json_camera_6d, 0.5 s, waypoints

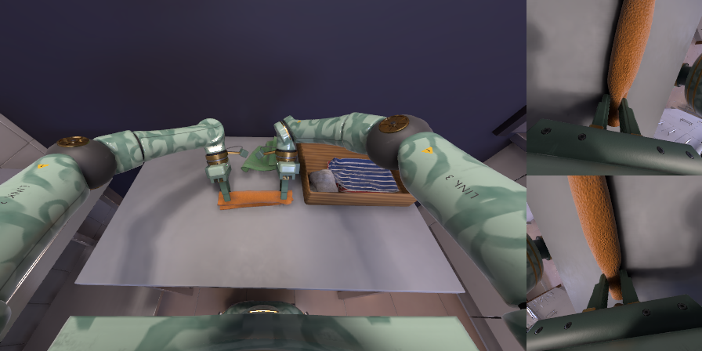R 68 63 602, -3 94 33, -3 -33 94, 20. L -121 70 598, 17 93 33, 3 33 -94, 17. Base. Head 0 52. Camera 1338, 0 -62 -79
{"right": {"position": [0.068, 0.063, 0.602], "rotation": [-0.999, -0.017, -0.033, -0.025, -0.334, 0.942], "gripper": 0.020}, "left": {"position": [-0.121, 0.070, 0.598], "rotation": [0.985, -0.169, -0.028, 0.031, 0.333, -0.942], "gripper": 0.017}, "base": [0.000, 0.000, 0.000], "head": [0.000, 0.908]}

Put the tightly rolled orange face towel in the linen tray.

{"right": {"position": [0.068, 0.054, 0.592], "rotation": [-0.999, -0.029, -0.026, -0.009, -0.482, 0.876], "gripper": 0.019}, "left": {"position": [-0.122, 0.057, 0.591], "rotation": [0.987, -0.148, -0.063, 0.016, 0.481, -0.876], "gripper": 0.014}, "base": [0.000, 0.000, 0.000], "head": [0.002, 0.907]}
